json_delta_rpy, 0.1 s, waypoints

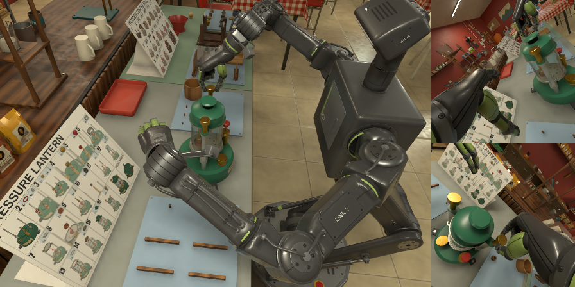R 468 -74 277, 0 -2 -100, 98 17 0, 12, tips 15 28 124, 15 65 126, 7 45 63, -10 43 56, -22 41 51. L 564 188 244, 13 -35 -93, -36 85 -37, 96, tips 15 24 116, 21 -118 117, 4 -118 118, -12 -119 114, -28 -114 95. Base. Camera 411 702 808, 3 -71 -71, -99 -9 5

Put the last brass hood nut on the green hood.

{"right": {"position": {"x": -0.4, "y": -0.3, "z": -0.9}, "grip": 0.00, "thumb": {"thumb_x": 0.9, "thumb_y": 14.0, "thumb_z": -3.6}, "index": {"index_x": 2.4, "index_y": -13.8, "index_z": -4.0}, "middle": {"middle_x": 0.0, "middle_y": 0.1, "middle_z": 0.0}, "ring": {"ring_x": -0.1, "ring_y": 0.3, "ring_z": -0.2}, "little": {"little_x": 0.5, "little_y": -0.3, "little_z": 0.6}}, "left": {"position": {"x": 0.0, "y": -0.9, "z": 0.2}, "rotation": {"roll": 0.3, "pitch": -0.1, "yaw": 0.2}, "thumb": {"thumb_x": 0.0, "thumb_y": 0.2, "thumb_z": -0.1}, "index": {"index_x": -0.2, "index_y": 0.0, "index_z": -0.6}, "middle": {"middle_x": 0.0, "middle_y": -0.2, "middle_z": 0.0}, "ring": {"ring_x": 0.0, "ring_y": -0.2, "ring_z": -0.1}, "little": {"little_x": -0.3, "little_y": -1.5, "little_z": -1.4}}, "base": {"forward": -0.3, "left": 0.1, "turn_left": 0.0}}
